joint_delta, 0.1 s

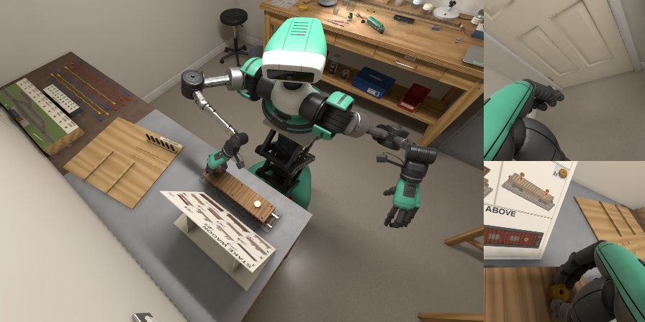R joints 116 30 -107 117 65 -97 122, 480 -85 935, 5 -3 -100, 80 -59 6, 18, tips 14 31 124, 24 63 125, 6 64 125, -10 43 56, -22 42 51. L joints 136 138 -85 131 78 -94 12, 240 540 1029, 0 0 -100, -90 -43 1, 96, tips 15 12 123, 21 -106 124, 4 -106 125, -13 -107 122, -28 -104 102. Torso joints 214. Base. Camera 777 366 1826, -39 -39 -84, -64 77 -5

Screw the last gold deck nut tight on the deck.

R495488504487512481525483t509522492i498489496m499490496r500500500l501500500 L500500501501500499501500
